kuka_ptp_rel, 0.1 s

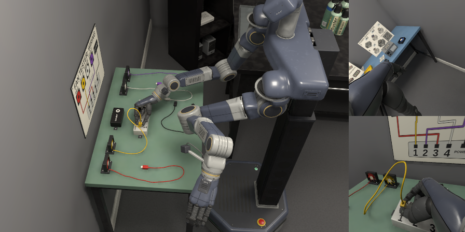R joints 15 27 -46 73 35 -33 31, 597 37 61, 13 67 -73, 99 0 17, 4, tips 16 32 125, 16 59 127, 7 44 66, -10 43 58, -22 41 52. L joints 5 68 64 110 -55 -90 -31, 326 556 256, 0 -1 -100, -37 -93 1, 96, tips 15 12 123, 21 -106 124, 4 -106 125, -13 -107 122, -28 -104 102. Torso joints 655. Base. Camera 367 1136 1358, 4 -66 -75, -100 -7 0

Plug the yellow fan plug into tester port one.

R: PTP_REL {A1 -2.02, A2 1.55, A3 0.33, A4 0.59, A5 -5.13, A6 -4.73, A7 3.60}
R: GRIP(0.0)
R: SET_thumb({thumb_x -0.2, thumb_y 2.0, thumb_z 0.0})
R: SET_index({index_x 0.1, index_y -1.0, index_z 0.0})
R: SET_middle({middle_x 0.0, middle_y 1.0, middle_z -1.0})
R: SET_little({little_x -0.5, little_y 1.3, little_z -1.1})
